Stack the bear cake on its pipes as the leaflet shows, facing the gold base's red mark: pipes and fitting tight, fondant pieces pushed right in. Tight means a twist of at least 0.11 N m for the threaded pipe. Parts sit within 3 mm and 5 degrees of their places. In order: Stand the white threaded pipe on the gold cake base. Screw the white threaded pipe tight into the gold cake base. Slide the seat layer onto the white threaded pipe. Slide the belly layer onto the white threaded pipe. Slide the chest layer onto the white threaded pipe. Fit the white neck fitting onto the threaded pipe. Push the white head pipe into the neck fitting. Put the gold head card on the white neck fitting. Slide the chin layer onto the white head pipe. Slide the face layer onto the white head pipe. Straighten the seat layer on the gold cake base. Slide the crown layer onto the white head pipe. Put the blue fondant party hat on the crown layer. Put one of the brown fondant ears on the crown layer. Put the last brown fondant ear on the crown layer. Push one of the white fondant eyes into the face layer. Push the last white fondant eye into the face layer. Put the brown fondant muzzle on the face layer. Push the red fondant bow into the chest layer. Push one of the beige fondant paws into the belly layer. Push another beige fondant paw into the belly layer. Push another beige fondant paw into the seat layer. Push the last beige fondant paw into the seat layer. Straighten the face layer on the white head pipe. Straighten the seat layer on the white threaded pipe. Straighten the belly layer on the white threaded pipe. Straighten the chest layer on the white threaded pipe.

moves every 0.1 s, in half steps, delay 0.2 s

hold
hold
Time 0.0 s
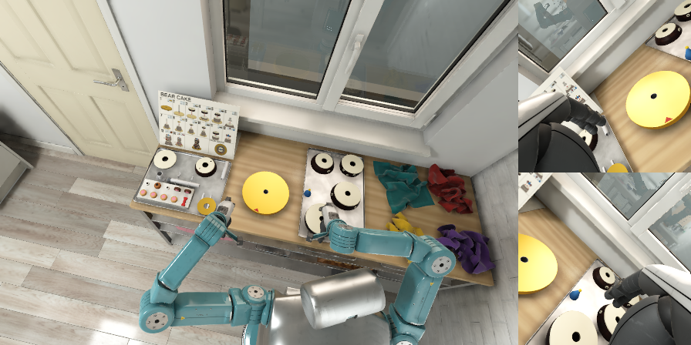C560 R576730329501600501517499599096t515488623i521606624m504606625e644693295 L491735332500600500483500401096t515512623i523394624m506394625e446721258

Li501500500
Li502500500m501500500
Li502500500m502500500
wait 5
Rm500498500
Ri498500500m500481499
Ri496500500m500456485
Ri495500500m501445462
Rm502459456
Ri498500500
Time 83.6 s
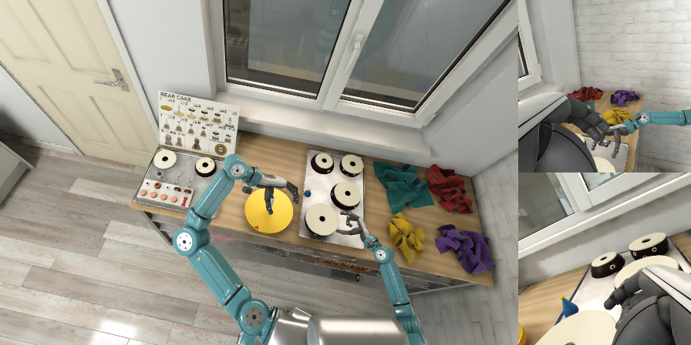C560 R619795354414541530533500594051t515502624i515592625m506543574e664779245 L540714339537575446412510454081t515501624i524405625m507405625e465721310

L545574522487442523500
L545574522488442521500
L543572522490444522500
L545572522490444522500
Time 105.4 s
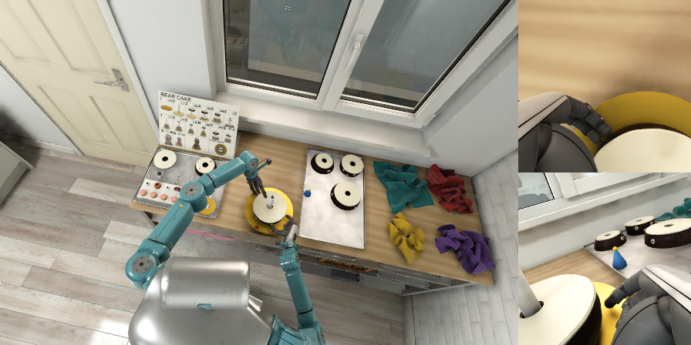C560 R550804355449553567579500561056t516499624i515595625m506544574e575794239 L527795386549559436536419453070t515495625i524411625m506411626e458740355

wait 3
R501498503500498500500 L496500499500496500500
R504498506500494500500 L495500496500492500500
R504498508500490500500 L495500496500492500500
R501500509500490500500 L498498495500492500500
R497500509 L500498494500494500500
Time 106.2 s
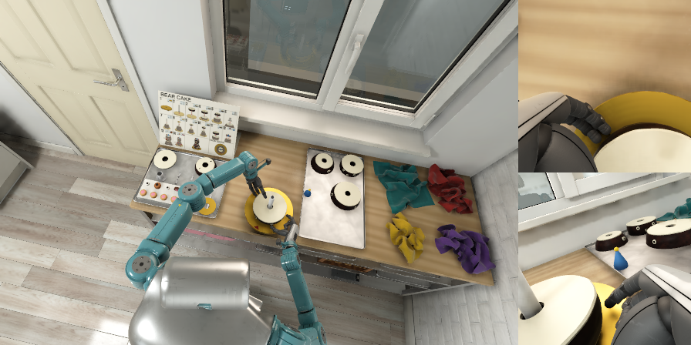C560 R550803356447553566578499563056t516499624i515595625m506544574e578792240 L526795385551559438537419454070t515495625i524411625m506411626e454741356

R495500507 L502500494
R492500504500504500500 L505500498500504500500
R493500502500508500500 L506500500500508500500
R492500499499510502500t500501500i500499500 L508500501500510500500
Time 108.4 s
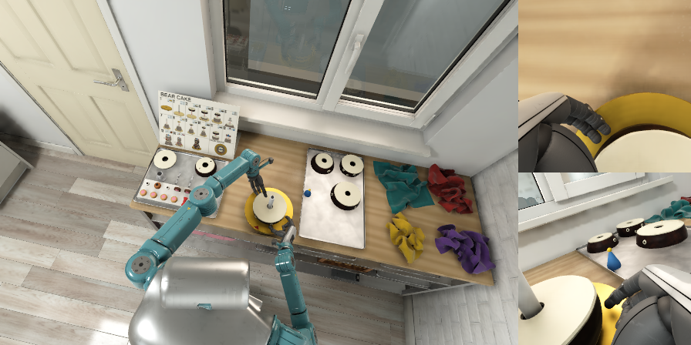C560 R548803355454553571584500555055t515499624i515595626m506544575e569797238 L527795387544559432533419451070t515495625i523411626m506411625e468737350

hold
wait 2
R505500504500492500500 L498500499502494501500
R509500510500484500500 L494498494502486501500
R508500513500484500500e547476512 L491498490501484498500
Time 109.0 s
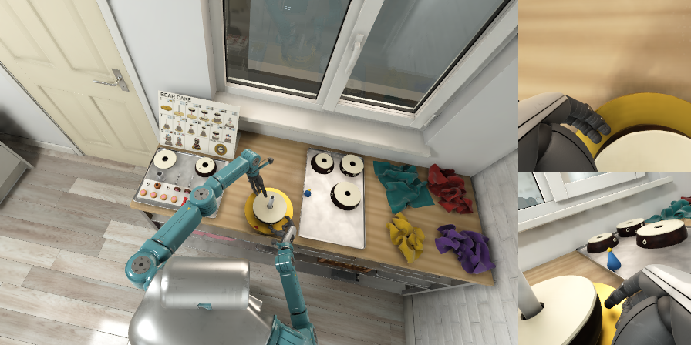C560 R548803355454553571584500555055t515499624i515595626m506544575e569797238 L527795387544559432533419451070t515495625i523411626m506411625e468738350

R506500513500486500500 L495498490499486497500
R500500511 L500500489498492499500
R497500508 L505500491
R492500504500504500500 L505500498500504500500
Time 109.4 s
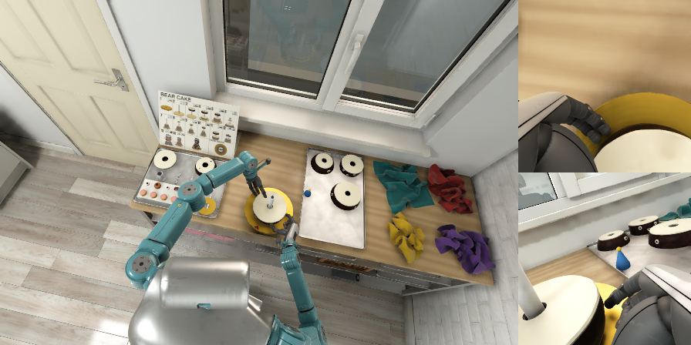C560 R549803357446553566577500563055t515499624i515595626m506544575e577792240 L526795385551559438537419454070t515495625i523411626m506411625e455741356

R492500499500508500500 L506500500500508500500
R491500497500510500500 L508500501500510500500i500501500
R492500499500510500500 L508500501500510500500i500502500m500501500
R494500498500508500500i500498500 L506500500500510500500
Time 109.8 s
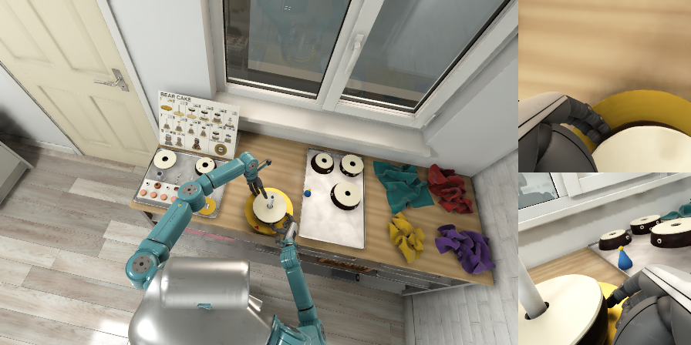C560 R548804358448553566578500562057t514498624i515596625m506544575e575793241 L527795385550559437537419454071t515495625i524410626m506410625e456741355

R495500496502508501500t502501501 L504500501500508500500
R498498493 L501500504i501503500m500502500
R503498491t502502501i500498500 L497500508
R507500492 L495500509
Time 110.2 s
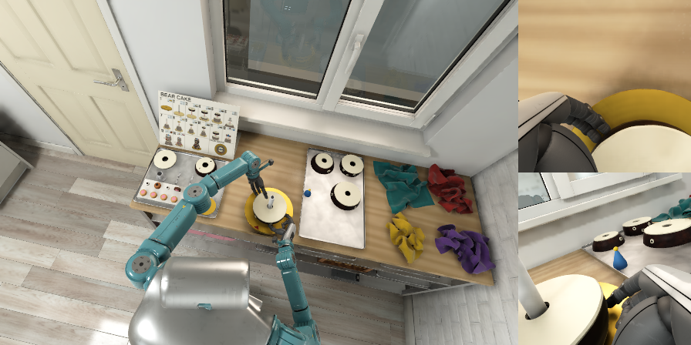C560 R548804357452553570582500557057t514498624i515596625m506544575e570796241 L528795385546559434534419451071t515495625i524410625m506410625e462739353

R507502492t500501500 L495500507i500499500m500499500
Rt499500499i500501500 Lm500499500
L499500502i499499500
L499500502
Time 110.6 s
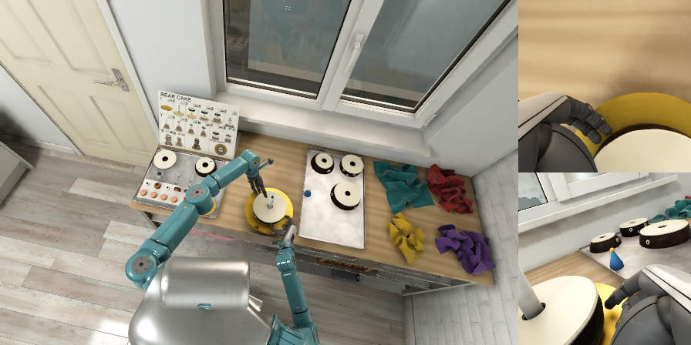C560 R548803355452553570583500556054t516500625i515594625m506544575e570796239 L527795386546559433533419451069t515495625i525412625m506411625e464739352

Rt500499500
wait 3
R501502498
hold
hold
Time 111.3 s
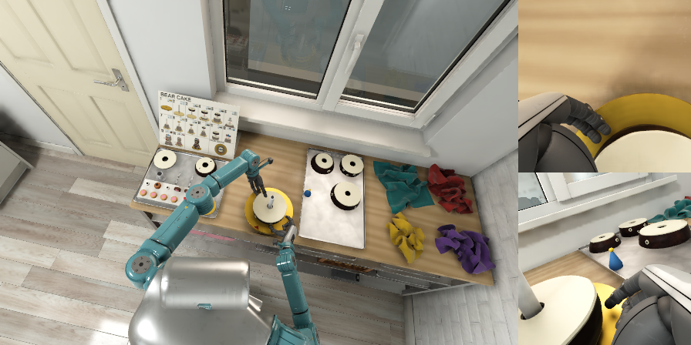C560 R549803355452553570583500556056t515499624i515595625m506544575e571796238 L527795387546559433533419451070t515495625i524411625m506411625e464738352

hold
R502500505498494499500 L497500497500494500500
R505498510500488500500 L494500494500488500500
R505498515500486500500 L494500492500486500500
R504500512500488500500 L498500489500488500500
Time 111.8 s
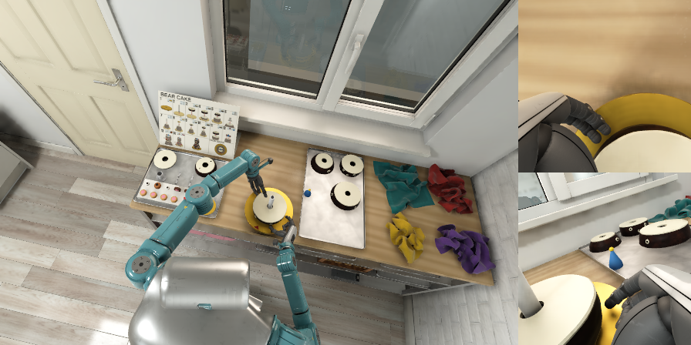C560 R549804355451553569582500558056t515499624i515595625m506544575e572795239 L527795386547559434534419452070t515495625i524411625m506411625e462739353

R500498511 L502498488e478498509
R495500509 L505500491e494494504
R492500506500502500500 L506500496498504499500e510496497
R491498501500506500500 L507500498498508499500m500501500
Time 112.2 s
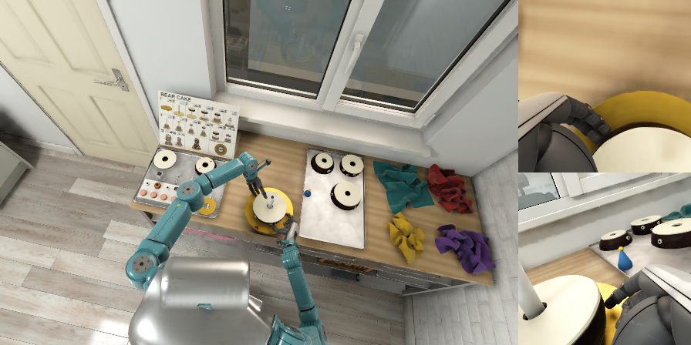C560 R549803358446553565577499564056t515499624i515595625m506544575e577793241 L526795385552560438538420454070t515495625i524411625m506410625e454740356

R490498499499510502500 L509498499499510497500
R490500499500512500500t502502501i501499501 L511500500501510498500
R492500497500510500500t503502501i501498501 L508500501500510500500
R495500496500508500500t503503501 L506500500498508499500i500503500m500502500
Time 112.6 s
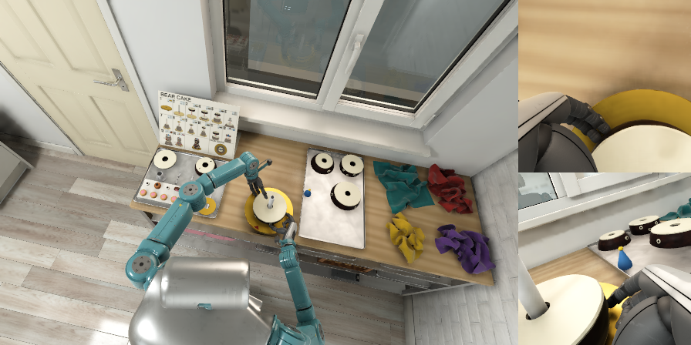C560 R548803358448553567579500561058t513497624i514596625m506544575e573794242 L527795385549559436536419453071t515495625i524409625m506410625e457740355

R500498494i501496501 L501498503
R503498491 L498498506i501504500
R506498489t502503500i501496500 L495500509500502500500m500502500
R505500491t501501500i501498500 L495500509
